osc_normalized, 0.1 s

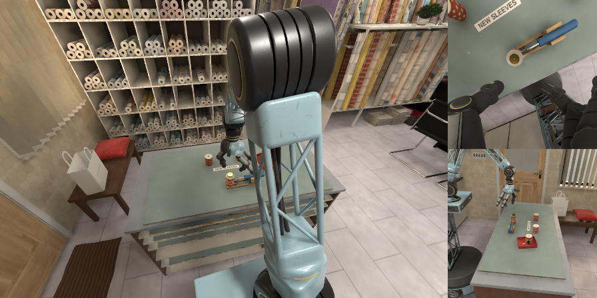R 594 -26 1064, -2 -2 -100, -58 -82 3, 70, tips 0 -48 176, 30 124 157, 0 45 178, -30 124 157. Base. Camera 21 180 1692, 74 -21 -64, -27 -96 0

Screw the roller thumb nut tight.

[-0.005, 0.001, 0.006, 0.000, 0.000, 0.008, 0.08, 0.000, 0.000, 0.000, 0.000, 0.000, 0.000, 0.000, 0.000, 0.000, 0.000, 0.000, 0.000, 0.000, 0.000, 0.000]
